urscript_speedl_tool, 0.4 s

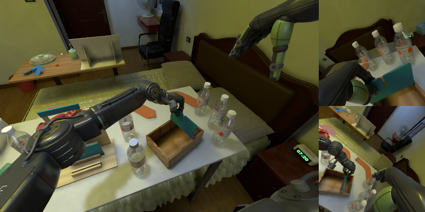R 219 145 306, 0 100 0, -34 0 94, 96, tips 15 -12 123, 21 106 124, 4 106 125, -13 107 122, -28 104 102. L 87 461 443, 19 98 -1, -75 14 -65, 0, tips 16 -39 124, 24 -51 126, 6 -52 125, -10 -43 56, -22 -42 51. Base. Camera 1434, 0 68 73, 100 0 0

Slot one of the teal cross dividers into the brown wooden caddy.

speedl(in_tool([0.000, 0.000, 0.000, 0.00, 0.00, 0.00]), a=5) # right
rq_move(0) # right
set_thumb([0.000, 0.000, 0.000]) # right
set_index([0.000, 0.000, 0.000]) # right
set_middle([0.000, 0.000, 0.000]) # right
set_ring([0.000, 0.000, 0.000]) # right
set_little([0.000, 0.000, 0.000]) # right
speedl(in_tool([0.002, 0.004, 0.022, 0.00, 0.00, 0.00]), a=5) # left
rq_move(254) # left
set_thumb([0.000, 0.000, 0.000]) # left
set_index([0.000, 0.000, 0.000]) # left
set_middle([0.000, 0.000, 0.000]) # left
set_ring([0.000, 0.000, 0.000]) # left
set_little([0.000, 0.000, 0.000]) # left
set_base([0.000, 0.000, 0.000])
